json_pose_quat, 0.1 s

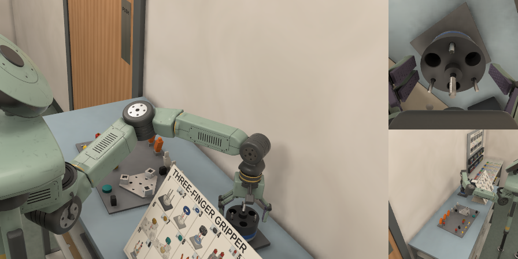R 734 -175 82, -1 -2 -100, 80 -60 0, 117. Base. Camera -15 -936 1014, 49 70 -52, 84 -53 9
{"arm": {"position": [0.734, -0.175, 0.082], "rotation": [0.006, 0.893, 0.450, -0.011], "gripper": 0.117}, "base": [0.000, 0.000, 0.000]}

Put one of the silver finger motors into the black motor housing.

{"arm": {"position": [0.734, -0.175, 0.084], "rotation": [0.005, 0.893, 0.450, -0.011]}}
